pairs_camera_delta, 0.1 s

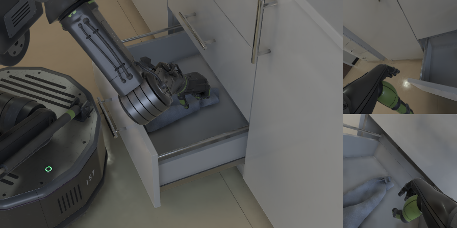R 64 -42 1685, 10 62 78, 74 -57 36, 22, tips 15 21 124, 15 73 125, 6 44 74, -10 40 66, -21 39 59. L -281 -293 1680, 2 68 73, -41 68 -62, 96, tips 15 12 123, 21 -106 124, 4 -106 125, -13 -107 122, -28 -104 102. Camera 1420, -2 -68 -73

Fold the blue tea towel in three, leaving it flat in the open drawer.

R: position x=+11 y=-16 z=+31 rotation rx=+0.6 ry=+4.8 rz=+3.7 grip=-1 thumb thumb_x=+0 thumb_y=+0 thumb_z=+0 index index_x=+0 index_y=+0 index_z=+0 middle middle_x=+0 middle_y=+0 middle_z=+0 ring ring_x=+0 ring_y=+0 ring_z=+0 little little_x=+1 little_y=+0 little_z=+0 | L: position x=+0 y=+0 z=+0 rotation rx=-0.1 ry=+0.0 rz=+0.0
